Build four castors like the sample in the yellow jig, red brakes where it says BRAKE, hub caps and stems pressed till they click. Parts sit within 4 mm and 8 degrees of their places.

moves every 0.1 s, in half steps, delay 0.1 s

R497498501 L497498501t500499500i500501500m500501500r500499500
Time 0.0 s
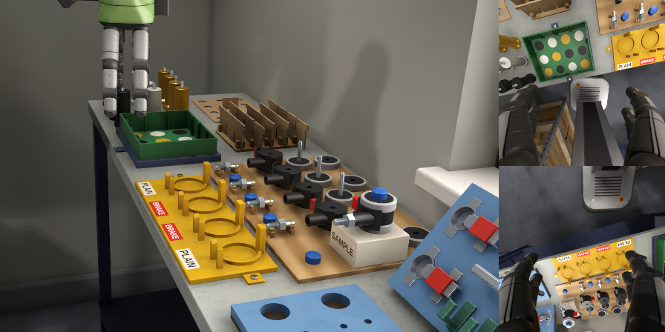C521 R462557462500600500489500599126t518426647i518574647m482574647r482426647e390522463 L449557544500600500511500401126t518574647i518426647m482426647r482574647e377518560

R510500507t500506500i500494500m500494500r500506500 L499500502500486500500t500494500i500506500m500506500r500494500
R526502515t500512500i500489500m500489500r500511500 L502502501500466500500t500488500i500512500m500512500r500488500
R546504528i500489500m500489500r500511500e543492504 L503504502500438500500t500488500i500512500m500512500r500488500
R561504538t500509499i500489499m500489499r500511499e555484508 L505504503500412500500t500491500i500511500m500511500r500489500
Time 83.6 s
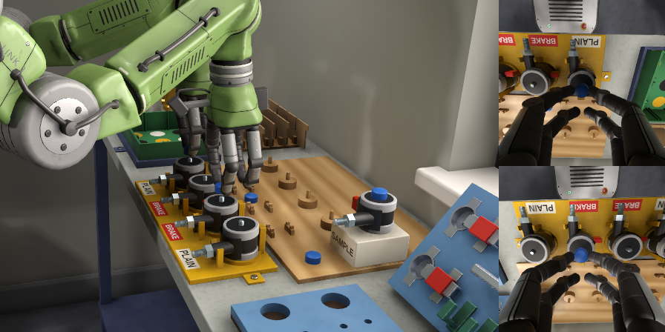C521 R499591472506600503465500594019t518482647i518516647m482511645r482489645e446552415 L484591511506600502465501594018t518516646i518482647m482490645r482511645e406550503

hold
R497502501
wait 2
R498498499
hold
R501502498 L498502499
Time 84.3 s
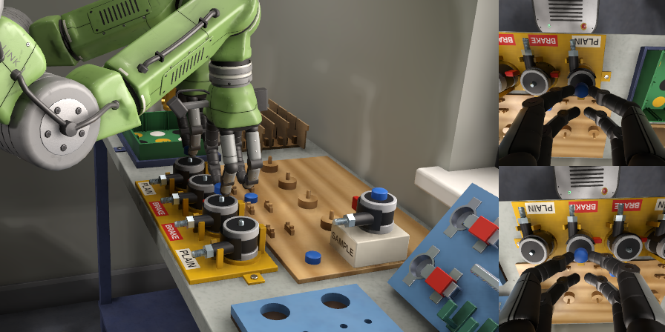C521 R498591472506600503465500594019t518482647i518516647m482511645r482489645e446552415 L484591511506600502465501594018t518516646i518482647m482490645r482511645e406550503

R501508498499500502500 L498510499
R501512498 L499514497499500502500
R500512500 L498512499
R500510500 L498510499
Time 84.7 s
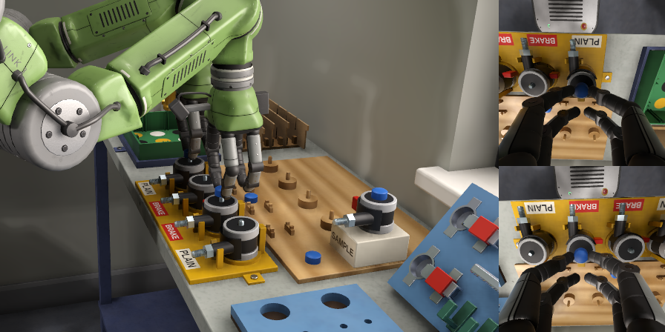C521 R499593472505600502465500594019t518482647i518516647m482511645r482489645e447553415 L484593511506600501465501594018t518516646i518482647m482490645r482511645e406550503

R498508499 L498508499
L498504499
R498502499
L498500499
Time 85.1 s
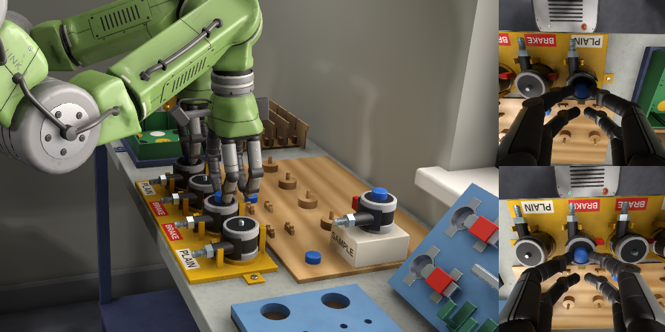C521 R499594472505600502465500594019t518482647i518516647m482511645r482489645e446553415 L484595511505600501465501594018t518516646i518482647m482490645r482511645e406551503

hold
hold
hold
Rt500502499i500497499 Lt500498500i500503499
R498498499t500499500i500499500 Lt500501500i500501500
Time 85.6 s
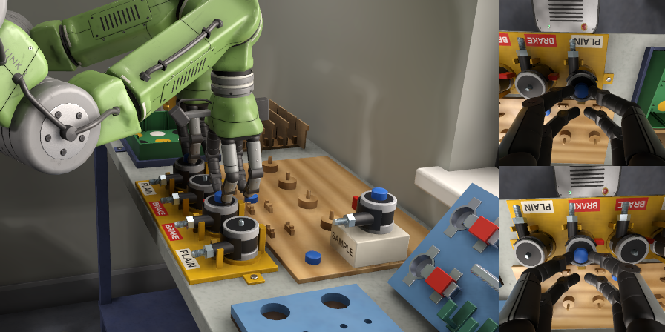C521 R499595472505600502465500594018t518482647i518516647m482511645r482489645e446553415 L484595511505600501465501594018t518516646i518482647m482490645r482511645e406551503

Ri500501500m500501500r500499500 Li500499500m500499500r500501500
Rt500498500i500502500m500502500r500498500 L498498499t500502500i500498500m500498500r500502500
Rt500498500i500503500m500503500r500497500 Lt500502500i500497500m500497500r500503500
Rt500497500m500503500r500497500 Lt500503500i500497500m500496500r500504500
